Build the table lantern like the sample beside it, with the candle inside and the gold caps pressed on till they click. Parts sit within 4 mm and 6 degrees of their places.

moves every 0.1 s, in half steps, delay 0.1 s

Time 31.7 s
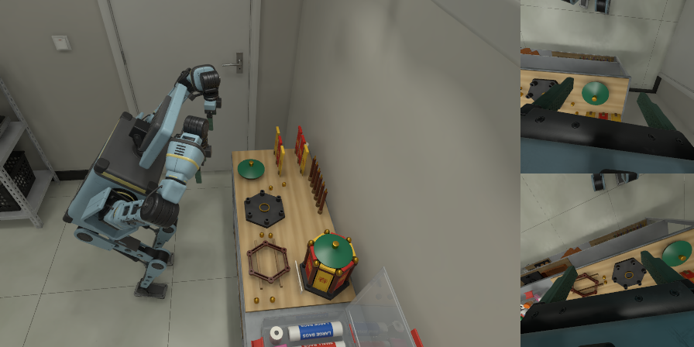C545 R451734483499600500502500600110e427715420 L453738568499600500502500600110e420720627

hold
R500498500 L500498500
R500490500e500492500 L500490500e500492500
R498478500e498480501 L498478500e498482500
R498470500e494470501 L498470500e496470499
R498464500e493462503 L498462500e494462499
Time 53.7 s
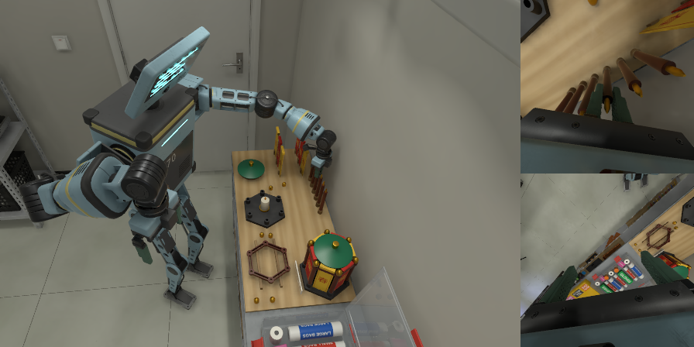C545 R450672363499600500538500592110e383652378 L580783529500600500562500579016e514708564

L490444498
L477438495
L450446486e494450550
L425460478
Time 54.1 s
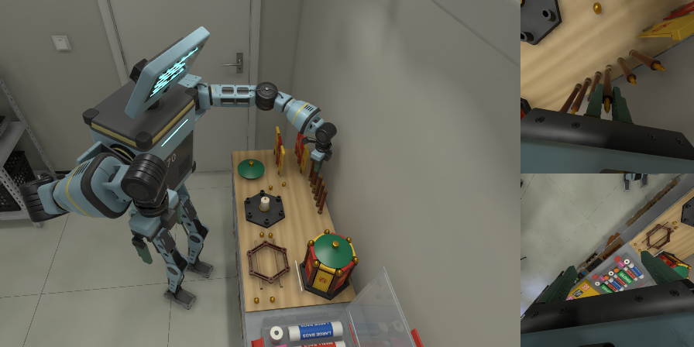C545 R450672363499600500538500592110e383652378 L577771528500600500562500579016e514701570

L407474474
L400484472
L396492471
L396498471e489480528
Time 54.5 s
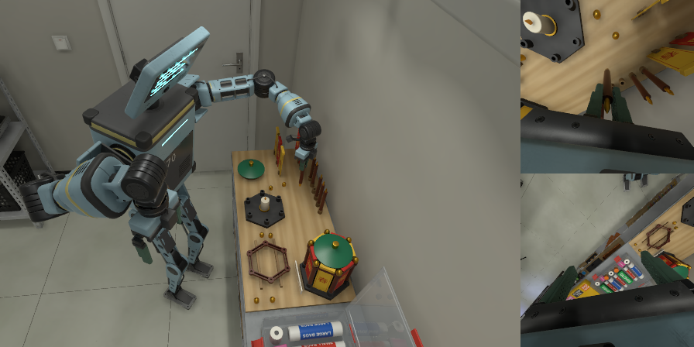C545 R449672363499600500538500592110e383652378 L556766522500600500562500579016e511693582

L396502471e492482519
L394506471e495488511
L396510471e499494504
L396510469e501494496
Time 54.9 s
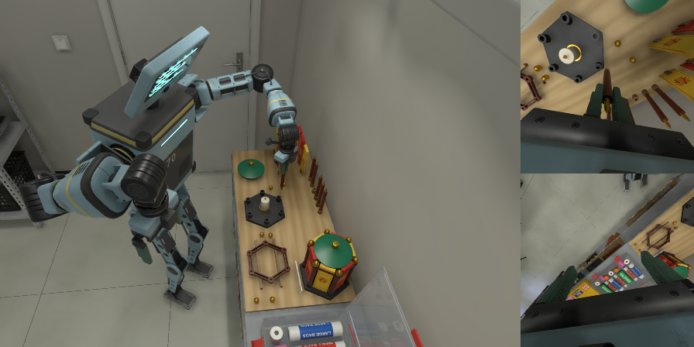C545 R450672363499600500538500592110e383652378 L534767516500600500562500579016e510690587

L398508470
L398512472
L402514473
L407512474
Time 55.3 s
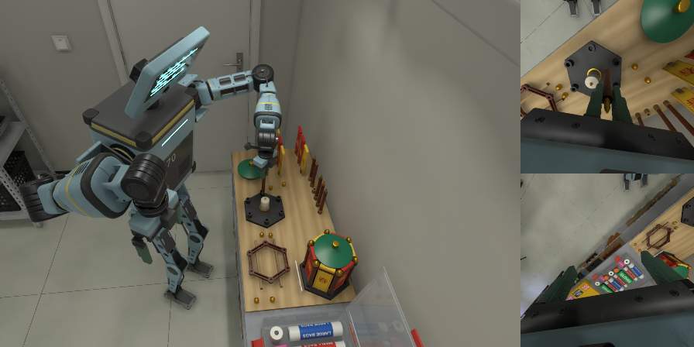C545 R449672363499600500538500592110e383652378 L512769510500600500562500579016e510689585

L427510479e508496467
L450508486
L473504494
hold
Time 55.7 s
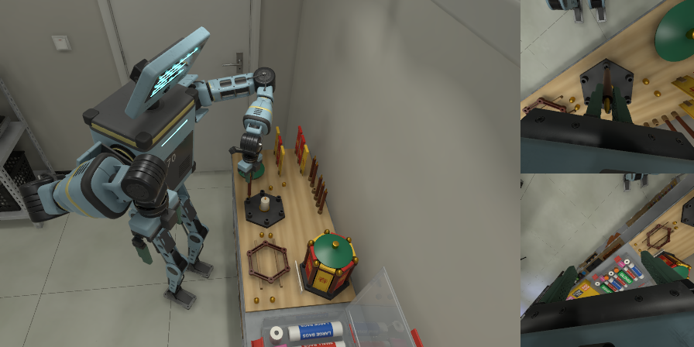C545 R449672363499600500538500592110e383652378 L497771506499600500562500579016e512689578

hold
hold
L502506499
L502510499
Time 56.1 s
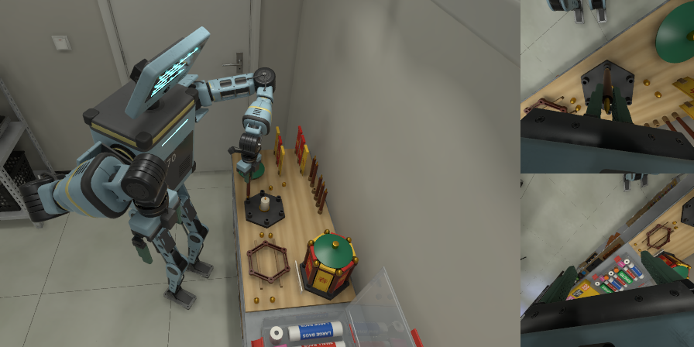C545 R450672363499600500538500592110e383652378 L497771506499600500562501579016e512689578

L502518500502500500500
L500524500
L500528500
L500528500
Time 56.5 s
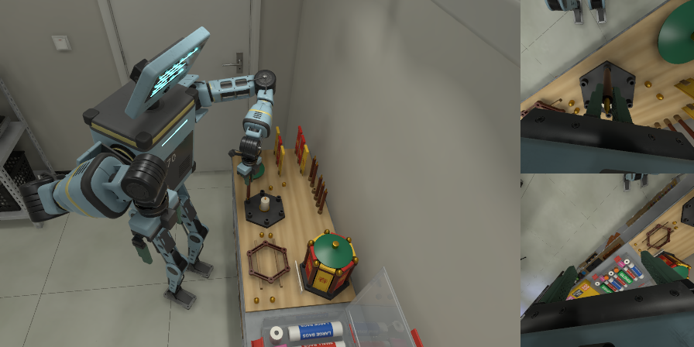C545 R450672363499600500538500592110e383652378 L497775506499600501562500579016e512691577

L500522500
L500516500
hold
hold
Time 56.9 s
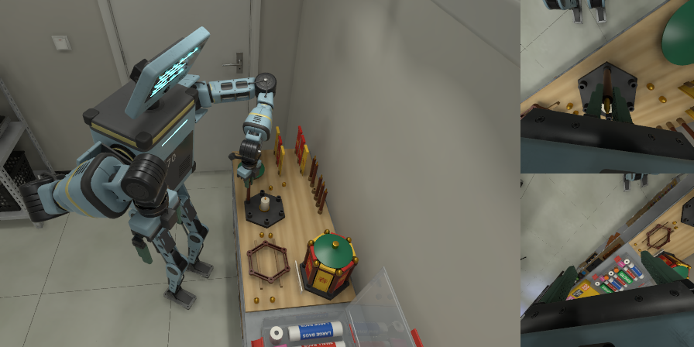C545 R449672363499600500538500592110e383652378 L497779506499600501562500579016e513694576

hold
hold
L500500500
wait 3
L500500500500500500518
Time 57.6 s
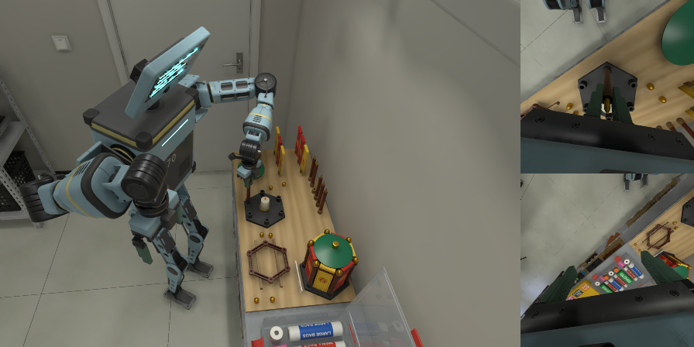C545 R450672363499600500538500592110e383652378 L497779506499600501562500579016e513694576

hold
hold
hold
L500494500
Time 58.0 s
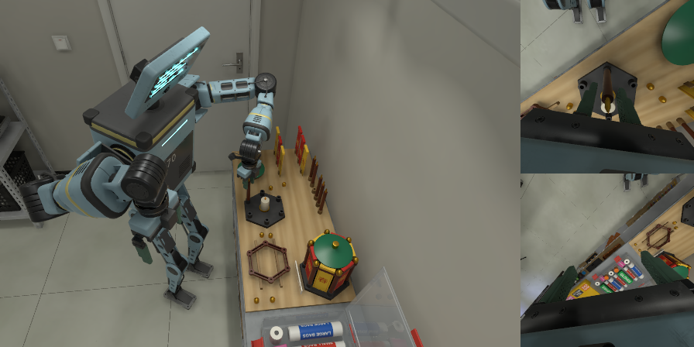C545 R450672363499600500538500592110e383652378 L497779506499600501562500579034e513694576

L500482500
L500464500
L500444500
L502432500
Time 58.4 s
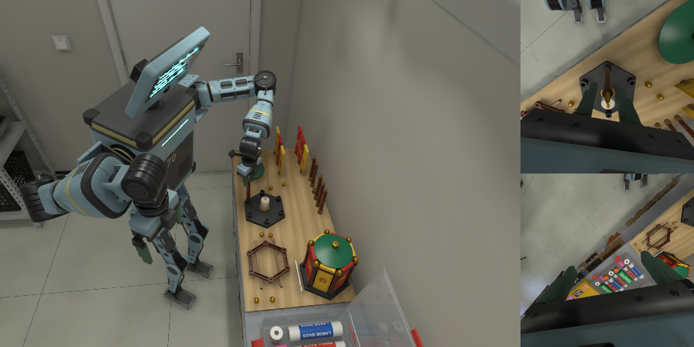C545 R450672363499600500538500592110e383652378 L497773506499600501561500579034e512692577

L506430499
L523434499498502500500e490464518
L553450500497504497500e489474522
L580466502495506495500e493490523
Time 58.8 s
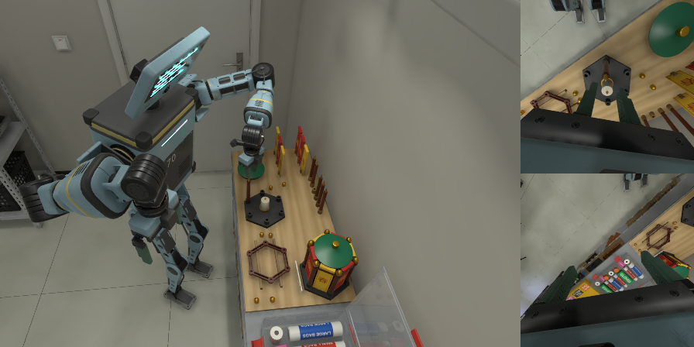C545 R449672363499600500538500592110e383652378 L501759506500600499562501578034e511684580

L600482503494508492500e495504521
L608498503494510492500e499514514
L613504500492510492500e501514506
L611512501493510494500
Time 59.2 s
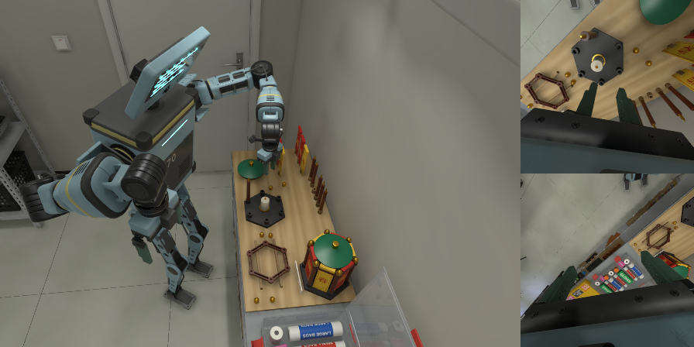C545 R449671363499600500538500592110e383652378 L523756506504600494567501574034e509684585

L611516501494510492500
L611516501492510492500
L609520501492510492500
L609524501494510492500e511522472
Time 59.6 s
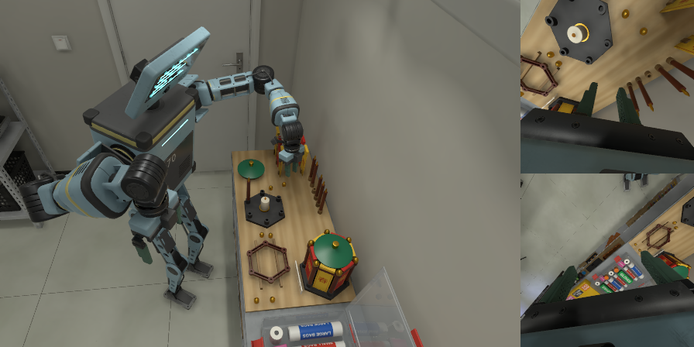C545 R449672363499600500538500592110e383652378 L547759507508599488573502569034e511689583

L609524499494510492500e511522463
L607524500494508492500e510530457
L603524500492508492500e509536453
L591524499494508492500e508536448
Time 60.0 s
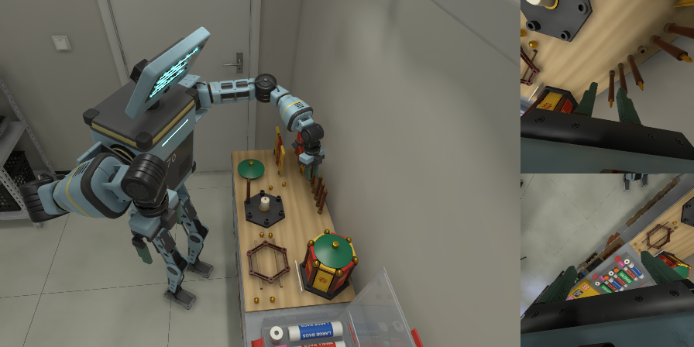C545 R449671363499600500538500592110e383652378 L570764507512598483577502564034e513695576

L568522500496506493500e507530454
L544512498497504495500
L519504498
hold
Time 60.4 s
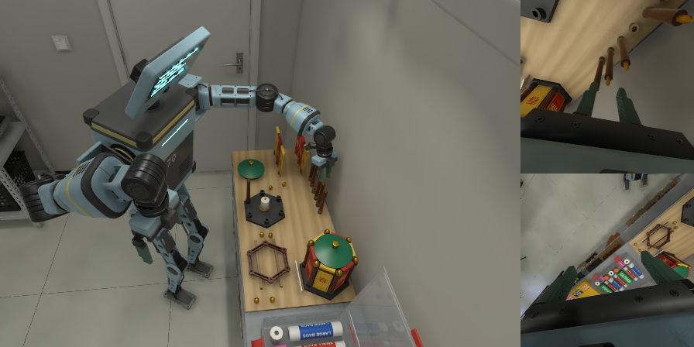C545 R450672363499600500538500592110e383652378 L583767507515597479580501560034e514701567

hold
hold
L503510497
L503520497
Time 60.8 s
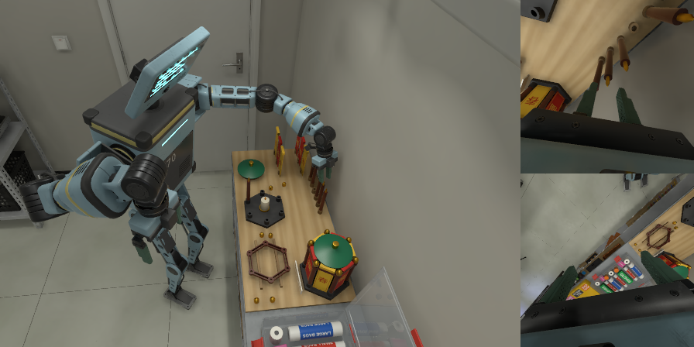C545 R450672363499600500538500592110e383652378 L583768507515597479580501560034e514701566

L500536498
L500548500
L500554500
L500546500
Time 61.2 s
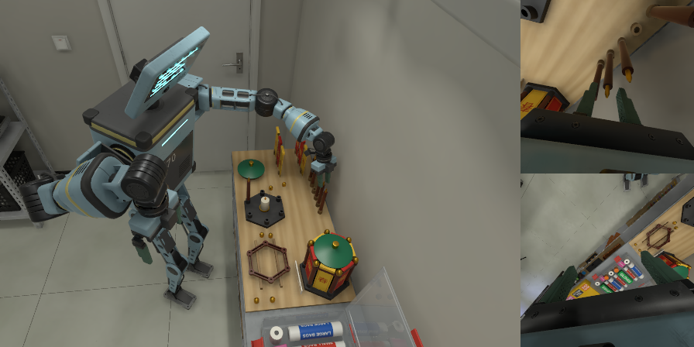C545 R450672363499600500538500592110e383652378 L583776507515597479580501560034e514706564

L500532500
L500518500
L500508498
hold
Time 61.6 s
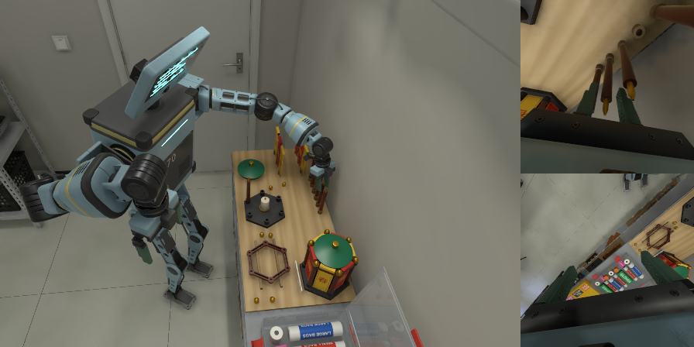C545 R449672363499600500538500592110e383652378 L583782507515597479580501560034e514710563

hold
L500500502500500500466
hold
L500500500
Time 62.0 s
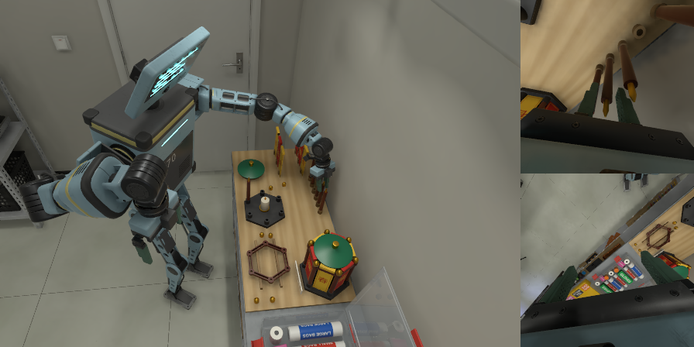C545 R450672363499600500538500592110e383652378 L583783507515597479580501560024e514710563

hold
L500498500
L500482500
L500462500
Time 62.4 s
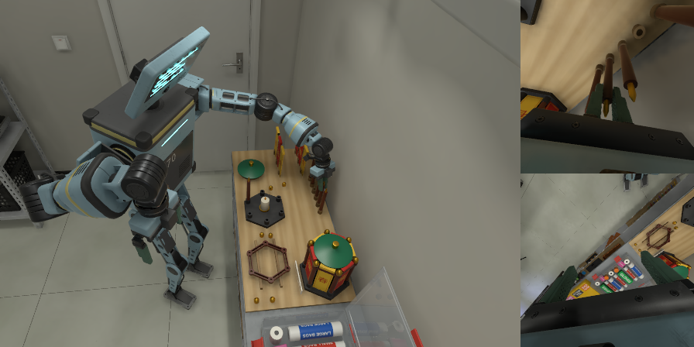C545 R450672363499600500538500592110e383652378 L583782507515597479580501560016e514710563

L498444500e503462513
L491436496
L468440488
L445450481
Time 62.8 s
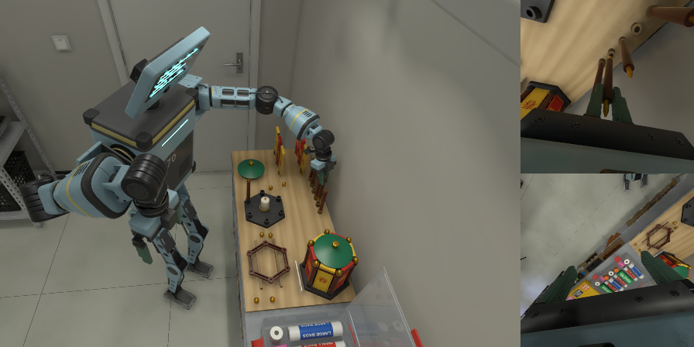C545 R450672363499600500538500592110e383652378 L580769506515597479580500560016e514701568

L424466472
L414480463
L408490456e497472514
L407496451
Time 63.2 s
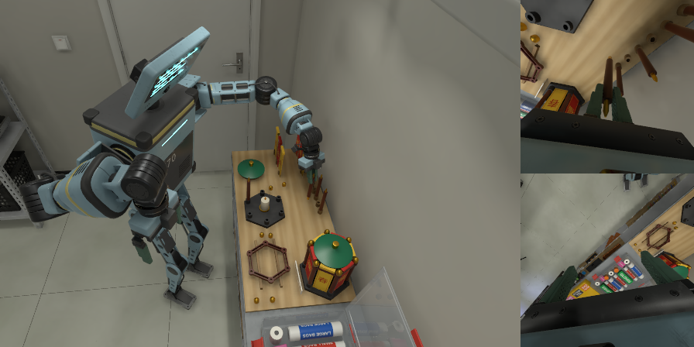C545 R449672363499600500538500592110e383652378 L565764500516597479580500560016e513696574

L409500450
L411504452
L408508456
L405510459e501486480
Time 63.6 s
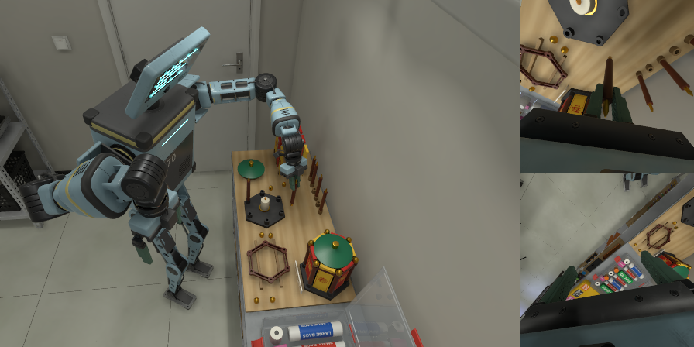C545 R450672363499600500538500592110e383652378 L545764489515597479580500560016e513693573

L405510465
L402510471
L399514483
L401516493e500494484
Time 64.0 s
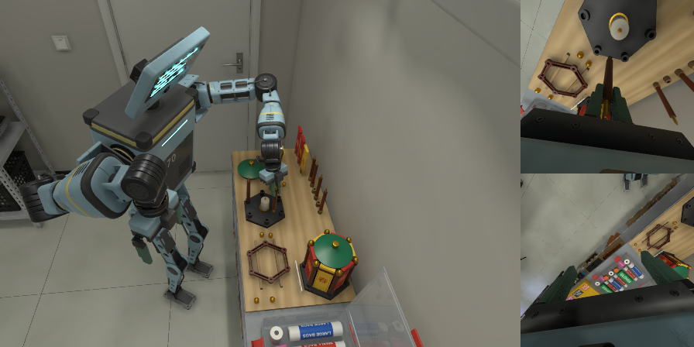C545 R449672363499600500538500592110e383652378 L524766482515597479580501560016e513690569

L404516504
L413514510
L433510513
L456506510
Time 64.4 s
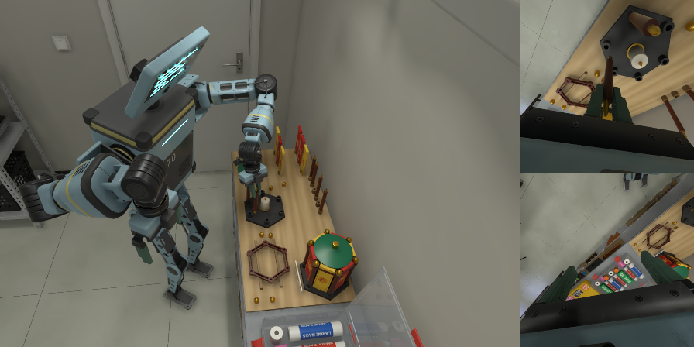C545 R449672363499600500538500592110e383652378 L504770484515597479580501560016e514690566

L478504505
hold
hold
hold
L500504500
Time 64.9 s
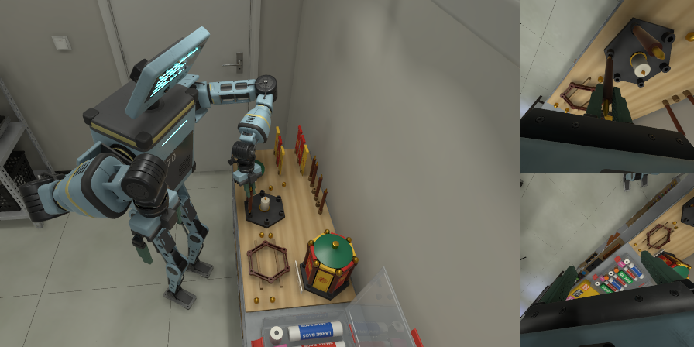C545 R450672363499600500538500592110e383652378 L500770485515597479580501560016e514691566

L502510500502500500500
L502518500
L500524500
L500528500e502510492
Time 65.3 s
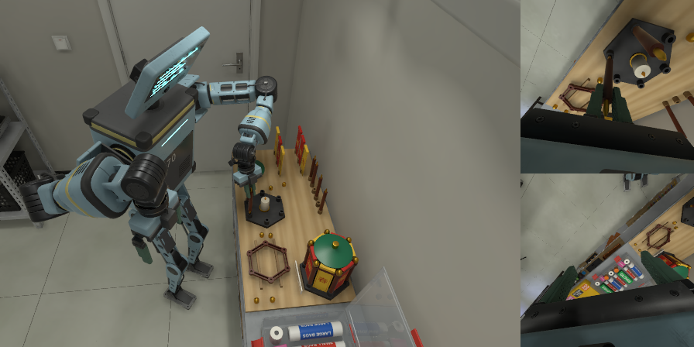C545 R449672363499600500538500592110e383652378 L500772485514597480580501560016e514692565

L500528500
L500520500
L500514500
hold
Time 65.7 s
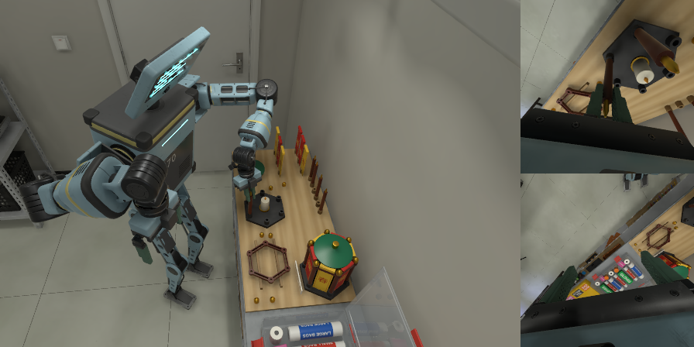C545 R450672363499600500538500592110e383652378 L500778485514597480580501560016e514695564

hold
hold
L500502500500500500518
hold
hold
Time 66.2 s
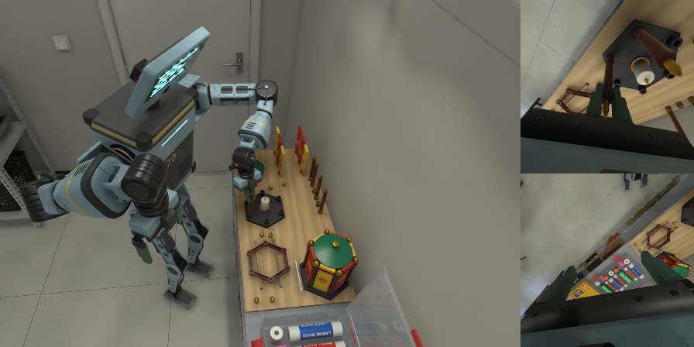C545 R449672363499600500538500592110e383652378 L500779485514597480580500560024e514695564

hold
L500490500
L500476500
L500458500
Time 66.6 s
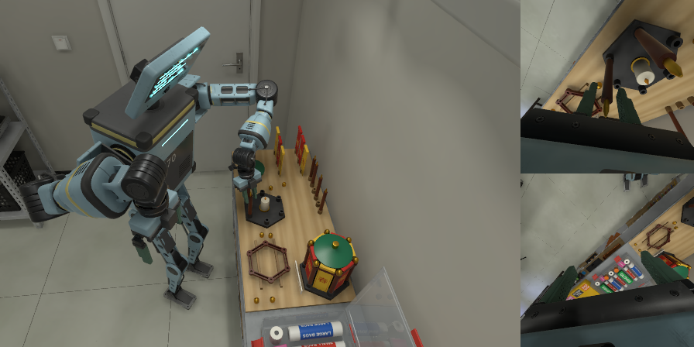C545 R450672363499600500538500592110e383652378 L500777485514597480580501560034e514694564

L500442500
L500430502500500500497
L503422505500500500497e490452518
L517424514e489452530
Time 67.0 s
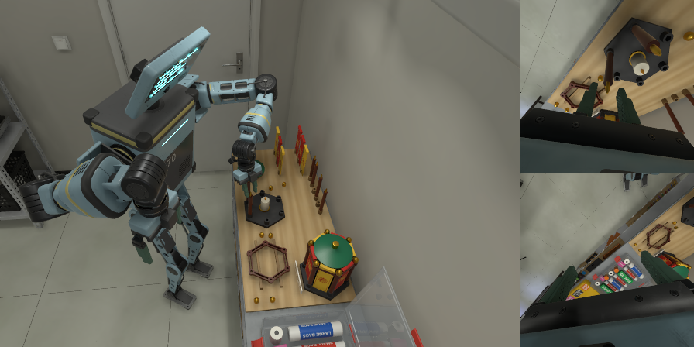C545 R449672363499600500538500592110e383652378 L500766485515597480580500560031e513689566

L536428529
L556448548
L572464560
L579484568
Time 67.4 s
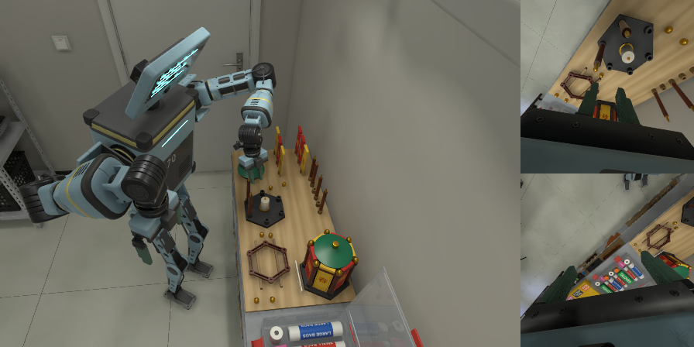C545 R449672363499600500538500592110e383652378 L510751492515597480580501560031e510681581

L581498568e481512572
L581506568e480514561
L581510566e481518555
L581516568e483522547
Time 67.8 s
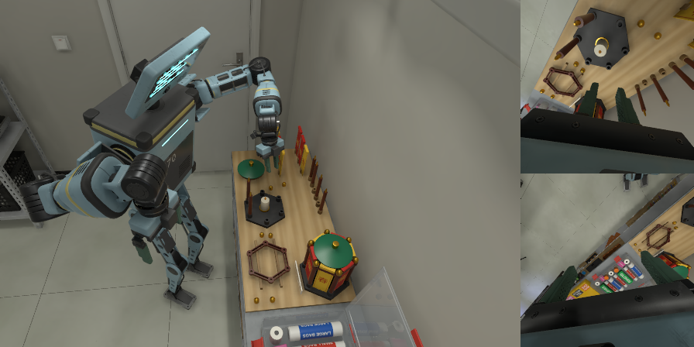C545 R449672363499600500538500592110e383652378 L525750505515597479580501560031e507684592

L579522568e486522540
L581520566e488520534
L579524566e490522526
L579524566e491520521
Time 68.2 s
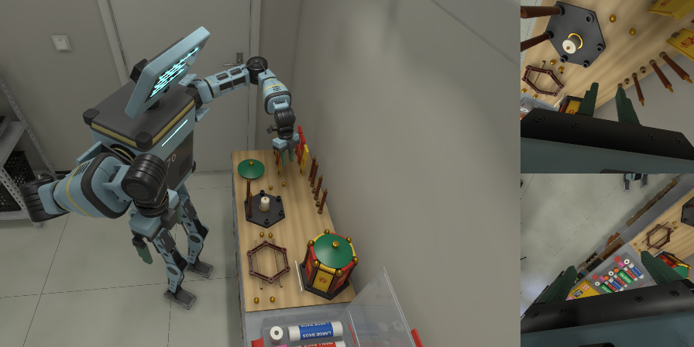C545 R450672363499600500538500592110e383652378 L542754520514597480580501560031e503688601

L579526566e495516513
L577532567500500500500e499520506
L579528564e502520500
L576526561e506516493
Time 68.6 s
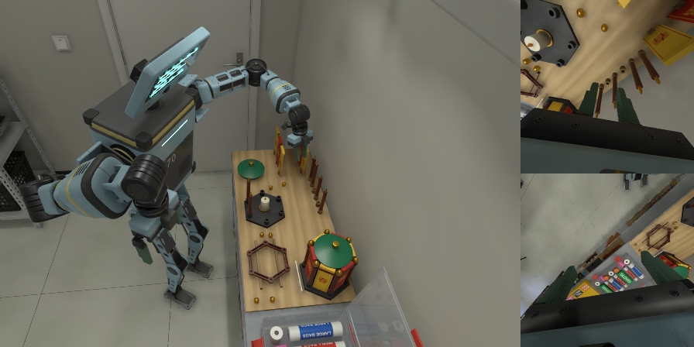C545 R450672363499600500538500592110e383652378 L559760534514597479580501560031e502693604

L570536560
L562524550
L545518537
L526512522
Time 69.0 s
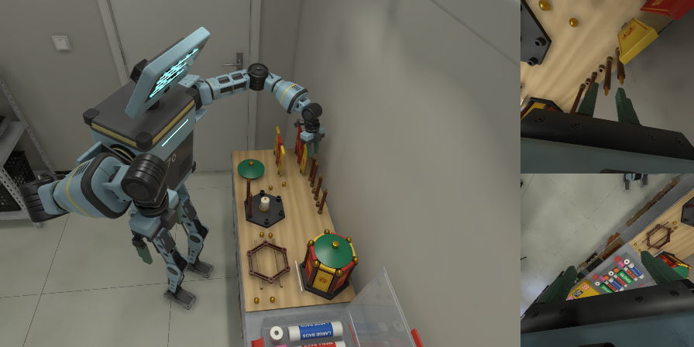C545 R450672363499600500538500592110e383652378 L576766548515597479580501560031e505698601

hold
hold
hold
hold
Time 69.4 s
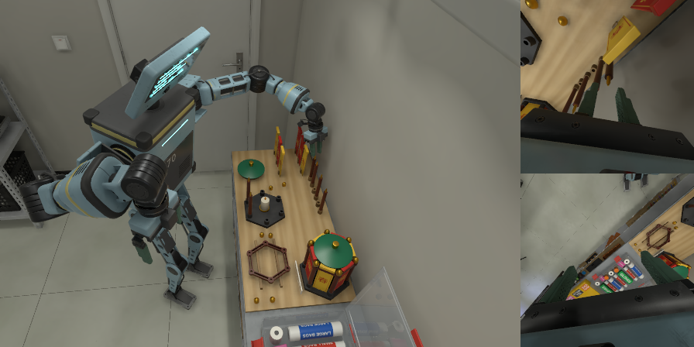C545 R449672363499600500538500592110e383652378 L578768550515597479580500560031e505698600

L502510500
L502520500
L500536500
L500548500
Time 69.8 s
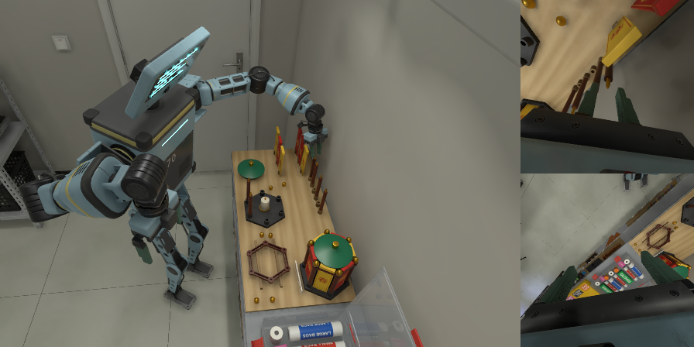C545 R450672363499600500538500592110e383652378 L578770550515597479580500560031e505699600

L500552502
L500546500e502514492
L500532500
L500518500
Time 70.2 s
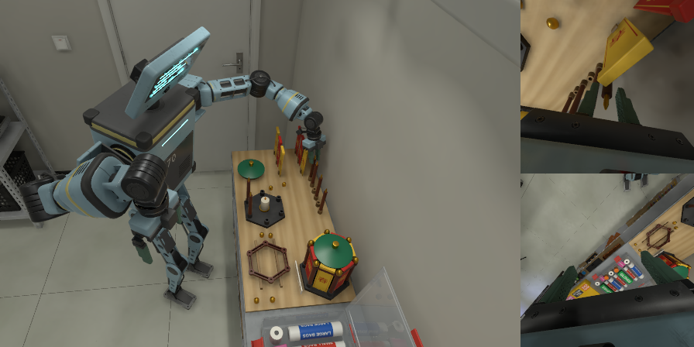C545 R449672363499600500538500592110e383652378 L578781550515597479580500560031e506704598

L500510500
hold
hold
L500500500500500500469
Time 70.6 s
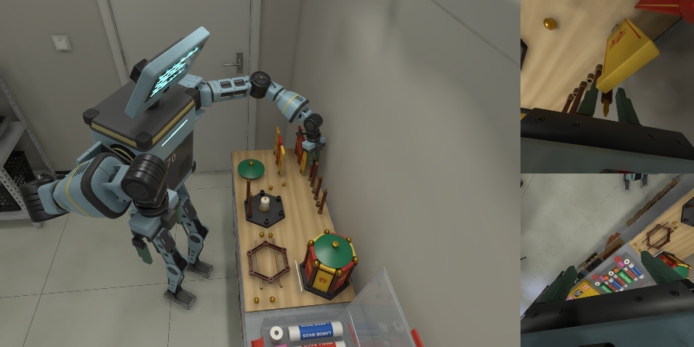C545 R450672363499600500538500592110e383652378 L578783550515597479580500560031e506705598

hold
hold
hold
L500498500
L500482500
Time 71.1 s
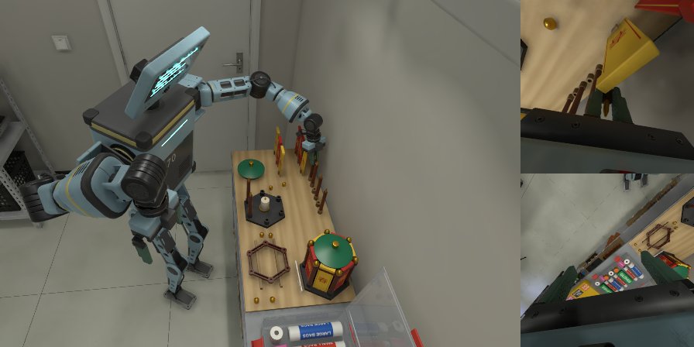C545 R450672363499600500538500592110e383652378 L578783550515597479580500560016e506704598

L498464500
L493450496
L481446492
L458452478
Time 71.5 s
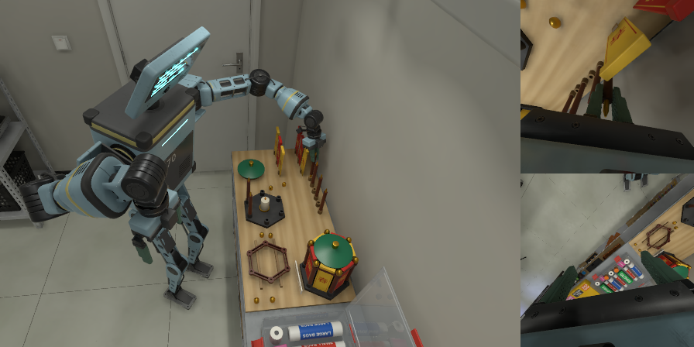C545 R450672363499600500538500592110e383652378 L577775549515597479580500560016e505700601

L432466466e480472534
L415478458e478476534
L410488456e481486528
L408492454e484490523
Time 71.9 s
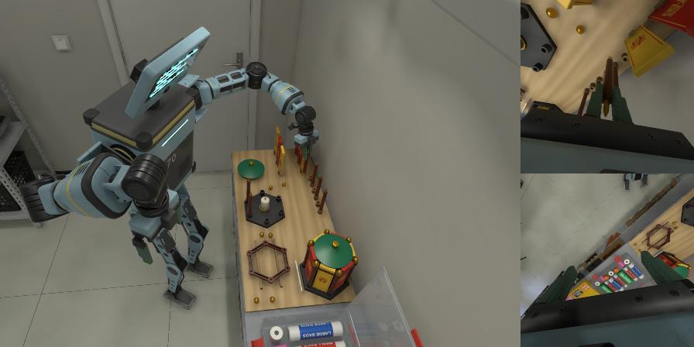C545 R450672363499600500538500592110e383652378 L564768543516597479580500560016e501697606

L406500453e488494518
L408500454e494496509
L408502454e498496501
L408510454e503498495
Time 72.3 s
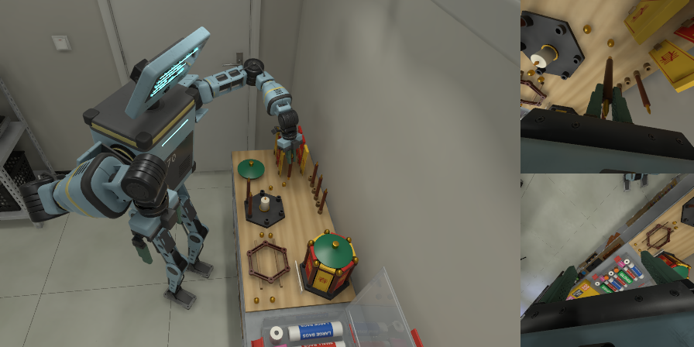C545 R449671363499600500538500592110e383652378 L545767533516597479580500560016e499695610

L411508452e510496486
L412510457
L419510460
L437504469
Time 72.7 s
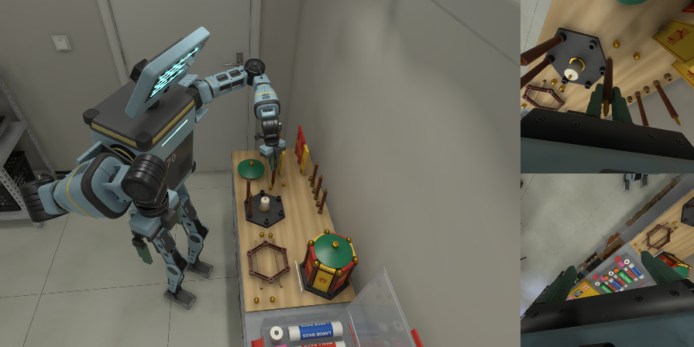C545 R450672363499600500538500592110e383652378 L525769523515597480580500560016e500694607

L456506479
L478504489
hold
hold
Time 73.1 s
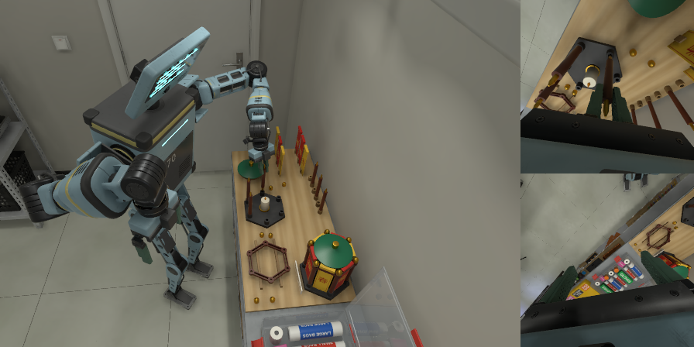C545 R449672363499600500538500592110e383652378 L515770518515597479580500560016e503695604

hold
L500504500
L502510500
L502518500
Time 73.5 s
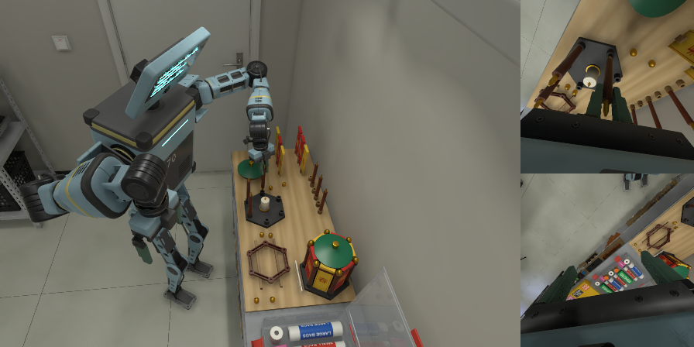C545 R449672363499600500538500592110e383652378 L515771518515597479580501560016e503695604

L500524500
L500528500
L500526500
L500522500
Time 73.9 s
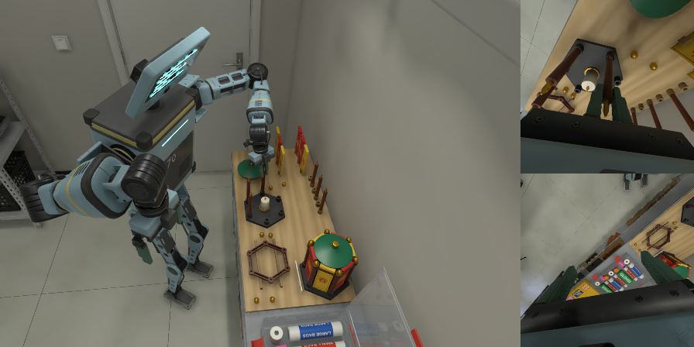C545 R450672363499600500538500592110e383652378 L515776518515597479580501560016e503698603

L500514500
L500506500
hold
hold
